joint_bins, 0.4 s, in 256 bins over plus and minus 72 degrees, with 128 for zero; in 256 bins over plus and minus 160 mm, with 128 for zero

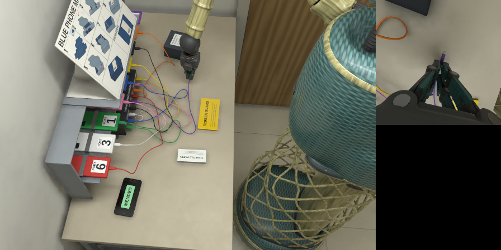R joints 117 19 21 112 -83 -33 160, 648 -202 61, 2 -10 -99, -100 -6 -1, 6. Torso joints 818. Base. Camera 298 850 1396, 17 -50 -85, -95 -33 0

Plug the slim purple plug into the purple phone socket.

138 138 130 131 133 120 90 0 129 128 128 128
